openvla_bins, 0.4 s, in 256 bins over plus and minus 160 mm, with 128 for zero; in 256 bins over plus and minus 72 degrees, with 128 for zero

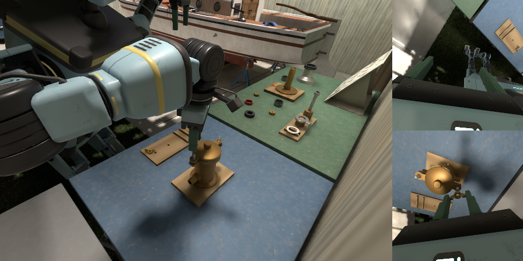R -3 27 529, -6 80 60, -21 58 -79, 37. L -66 -455 884, -5 80 60, -30 56 -77, 110. Base. Camera 536, 5 -80 -60

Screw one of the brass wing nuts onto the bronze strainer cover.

126 142 139 128 128 128 63 128 128 128 128 128 128 255 128 128 128
